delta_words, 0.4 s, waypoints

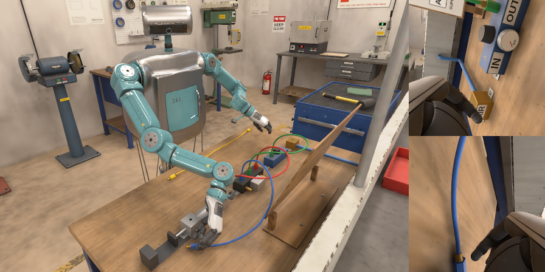R -35 624 547, -65 74 -18, 25 -1 -97, 15, tips 15 26 124, 15 68 125, 6 43 74. L 317 569 1219, 42 81 41, -74 4 68, 18, tips 15 -24 124, 15 -71 125, 6 -43 74. Base. Camera 653, -1 44 90, 100 2 0

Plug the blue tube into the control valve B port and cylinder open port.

R down 18 tipnear 1 ccw 1 tipleft 2 close 1t500500500i500500500m500500500 L close 1t500500500i500500500m500500500 B500500500
